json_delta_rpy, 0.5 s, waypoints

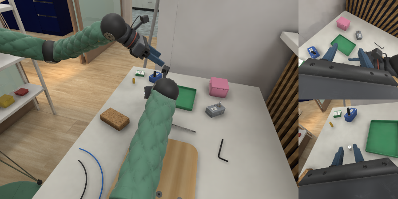R 807 -280 84, 44 67 -60, 83 -56 -1, 30. L 832 -259 230, 70 -41 -58, -53 -85 -5, 64. Camera 370 -736 535, 52 59 -61, 77 -64 4

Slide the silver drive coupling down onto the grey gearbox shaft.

{"right": {"position": {"x": 18.4, "y": 29.1, "z": -60.8}, "rotation": {"roll": -1.4, "pitch": -0.3, "yaw": 3.0}}, "left": {"position": {"x": 0.3, "y": -0.4, "z": 0.8}, "rotation": {"roll": 0.1, "pitch": -0.3, "yaw": 0.2}}}
